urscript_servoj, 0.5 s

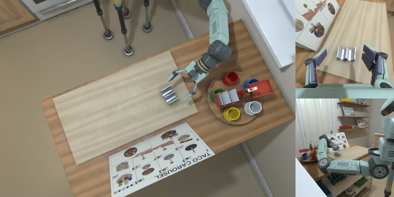R joints -11 83 63 80 73 77 38, 714 -415 127, -19 -72 -67, -97 26 0, 99. Torso joints 617. Base. Camera 732 -678 1120, -10 14 -99, 80 60 0
servoj([-0.1987, 1.4438, 1.0947, 1.3916, 1.2735, 1.3499, 0.6608])
rq_move(45)
set_torso([0.617])
set_base([0.000, 0.000, 0.0000])

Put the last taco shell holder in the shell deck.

servoj([-0.1479, 1.3893, 1.1185, 1.3317, 1.2527, 1.3759, 0.8126])
set_base([0.000, 0.000, 0.0001])
